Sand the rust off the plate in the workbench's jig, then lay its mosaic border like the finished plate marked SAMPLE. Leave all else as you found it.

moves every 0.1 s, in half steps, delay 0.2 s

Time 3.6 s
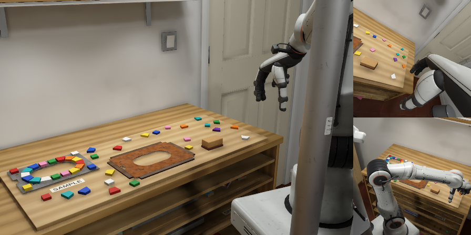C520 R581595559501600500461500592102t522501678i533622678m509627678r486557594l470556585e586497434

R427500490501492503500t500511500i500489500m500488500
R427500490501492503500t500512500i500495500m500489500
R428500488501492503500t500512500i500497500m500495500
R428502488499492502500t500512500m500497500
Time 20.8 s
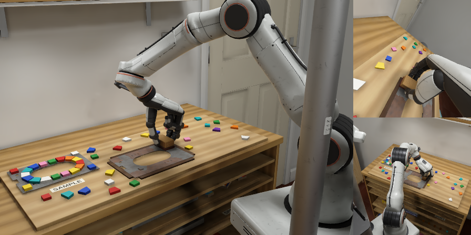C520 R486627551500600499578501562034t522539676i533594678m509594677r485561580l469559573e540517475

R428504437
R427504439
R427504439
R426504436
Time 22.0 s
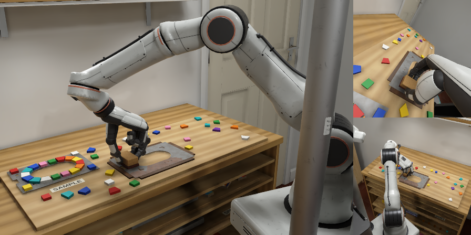C520 R459627514499600501578501563034t522539676i533594678m509595677r485561580l469559573e529522461

R560506496
R575506542
R580506561
R582506562
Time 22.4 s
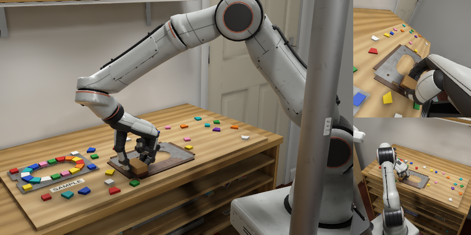C520 R467627502498600501578500563034t522539676i533594678m509594677r485561580l469559573e536515456

R580506561
R580506561
R579506560
R580504561
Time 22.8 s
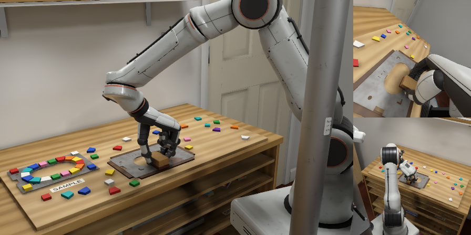C520 R485628516498600500578502563034t522539676i533594677m509594677r485561580l469559573e546509460

R579504560
R556506563
R503506567
R459504571
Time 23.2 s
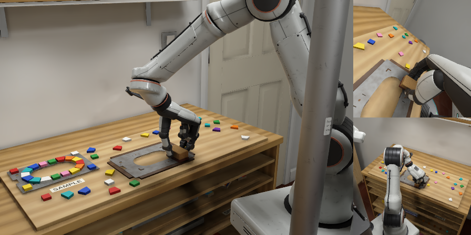C520 R501628529498600500578501563034t522539676i533594677m509594677r485561580l469559573e554506462

R443504573
R455504562
R476504533
hold
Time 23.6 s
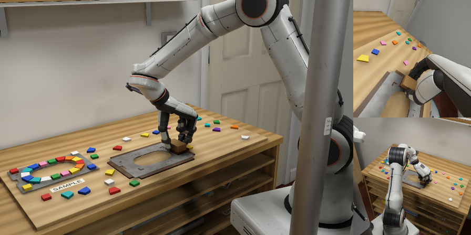C520 R496628543499600500578501562034t521539676i533594677m509594677r485561580l469559573e548511470

hold
hold
hold
R503492499
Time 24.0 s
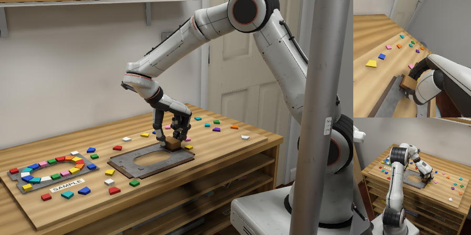C520 R493628548499600500578500562034t521539676i533594677m509595677r485561580l469559573e545513472

R504484500
R511474502500492500500
R522468501500480500500
R538474502500464500500
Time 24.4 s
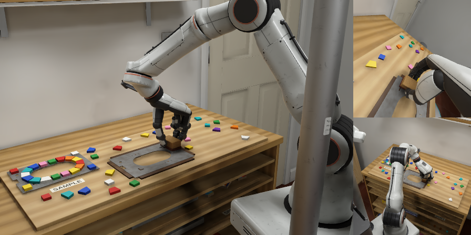C520 R493626548499600500578501563034t521539676i533594678m509595677r485561580l469559573e546512472

R554486503500450500500
R556496503502442501500
R555498502502442501500t504530491m499488496
R550498501502442501500
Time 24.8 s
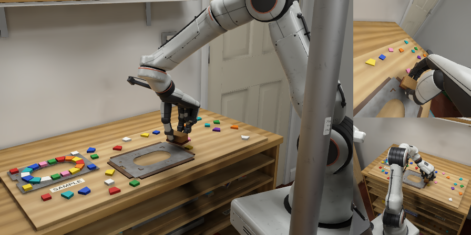C520 R500622548500600499560501580034t521539676i533594678m509595677r485561580l469559573e557505466

R550498501502442501500
R552498502502442501500
R549498503502444501500
R545498503500450500500
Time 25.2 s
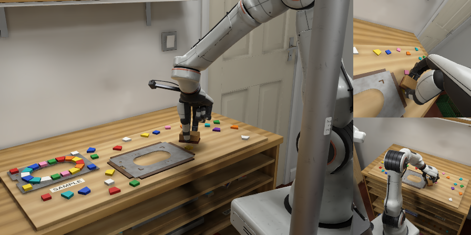C520 R511622549500600500519500598034t521539676i533594678m509595677r485561580l469559573e572499458

R538500502500458500500
R536500502502464501500
R527500502502472501500
R518500501500482500500
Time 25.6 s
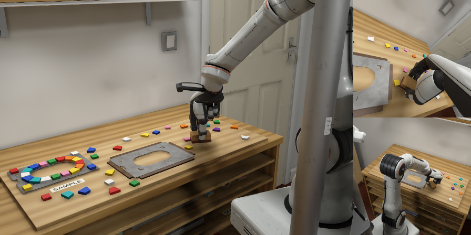C520 R519622550500600500485500599034t521539676i533594678m509595677r485561580l469559573e582497451

R515504502500486500500
R515504502500486500500
R515502502500486500500
R515502502500486500500
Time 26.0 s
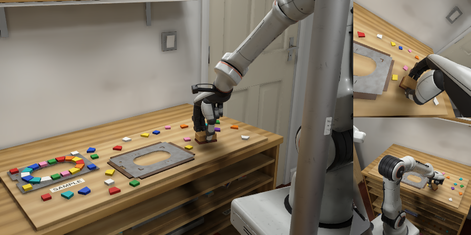C520 R524623550500600500466500594034t521539676i533594678m509595677r485561580l469559573e584497450

R516502500500486500500
R514504499500486500500
R513506501500486500500
R513512501500486500500
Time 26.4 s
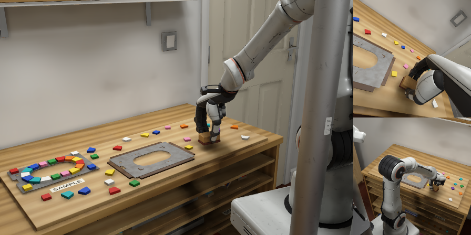C520 R527624550500600500455500589034t521539676i533594678m509595677r485561580l469559573e584497450

R513512501500484500500t505529491
R510512499500486500500
R507514500
R504514500
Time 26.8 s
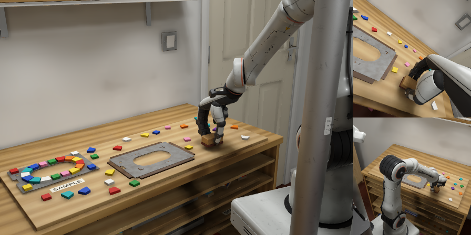C520 R530626551501600500445500584034t522539676i533594678m509595677r485561580l469559573e584497451

R503510499
R501504498
R501502498
Rt502518496i499490498m499493498
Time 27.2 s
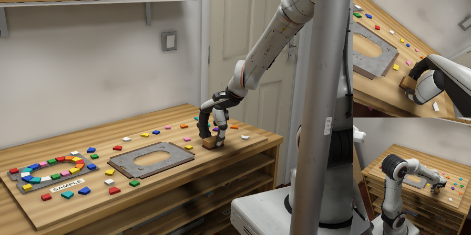C520 R531629551501600500443500582034t522539676i533594678m509594677r485561580l469559573e584498454

Rt500503500i500498500m500499500
Rt500499500i500501500m500501500
Rt500499500i500501500m500501500
Rt500499500i500502500m500502500
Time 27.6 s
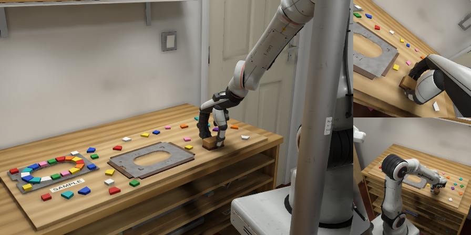C520 R531629551500600501443500582036t522538676i533595678m509595678r485561580l469559573e584498454

Rt500498500i500502500m500502500
Rt500493500i500506500m500507500r500498503l501498503
Rm500506500r501496505l500498503
Rr501496506l501497508
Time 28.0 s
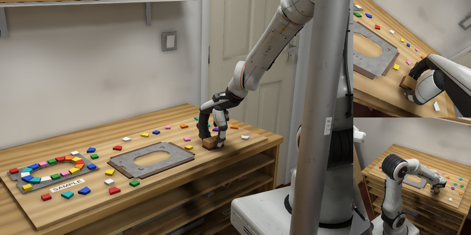C520 R531629551501600500443500582041t522536676i534598678m509598678r485561580l469559573e583498454

Rr500499508l500499505
Rt499500500r500500506l501499503
Rr500501505l501500502
Rr500500503l501500502
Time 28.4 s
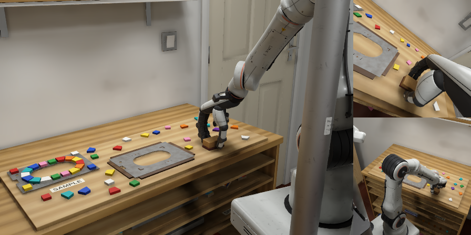C520 R531629551501600500443500582052t522530676i534603678m509603678r486557589l469556580e583498454

Rr500500503l500500502
Rl500500503
hold
R501490498
R500476500
